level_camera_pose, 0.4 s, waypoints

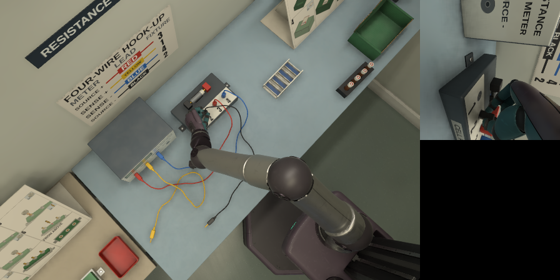R -20 1106 348, 49 60 63, -81 4 59, 0, tips 13 36 124, 16 58 125, 7 45 63, -10 43 56, -22 42 51. Base. Camera 1160, 0 98 22, 100 0 0
R495777337549560563419504559000t500500500i500500500m500500500r500500500l500500500 B500500500

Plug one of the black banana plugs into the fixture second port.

R495775337550560563419505559000t510529487i506470485l500500501
